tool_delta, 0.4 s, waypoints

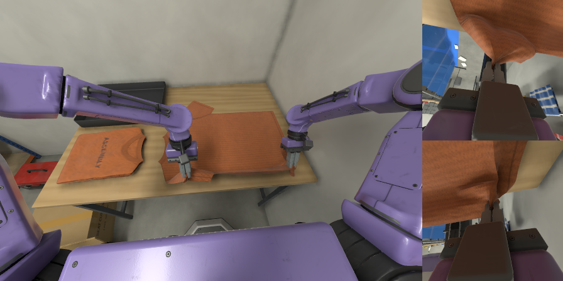R 349 561 268, 5 84 -54, 100 0 9, 7. L -89 486 197, 4 92 -40, 100 0 9, 6. Base. Head -5 55. Camera 1439, 0 82 57, 100 0 0

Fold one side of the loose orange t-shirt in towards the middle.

R519500477500492500501 L551501455500496500495 B500500500 E501500
